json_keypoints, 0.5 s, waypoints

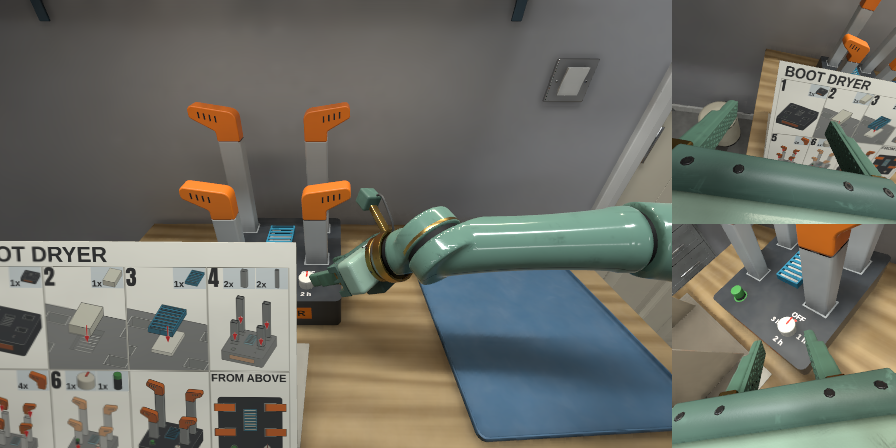R 563 -72 139, 58 51 -63, 63 -77 -5, 48. L 428 410 289, 82 -23 -53, -27 -96 0, 106. Base. Head -10 34. Camera 185 -16 495, 81 -15 -56, -18 -98 0
{"right": {"points": [493.2, -133.8, 215.0, 541.5, -46.0, 140.8, 584.4, -98.5, 137.7]}, "left": {"points": [329.5, 436.9, 352.1, 410.7, 348.9, 288.6, 444.4, 470.3, 288.5]}, "base": [0.0, 0.0, 0.000], "head": [-0.178, 0.600]}

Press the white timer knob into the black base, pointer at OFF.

{"right": {"points": [412.7, -150.0, 243.7, 443.3, -45.8, 164.7, 520.3, -138.4, 164.2]}, "left": {"points": [329.3, 436.9, 352.2, 410.5, 349.0, 288.6, 444.2, 470.4, 288.5]}, "base": [0.0, -0.1, 0.000]}
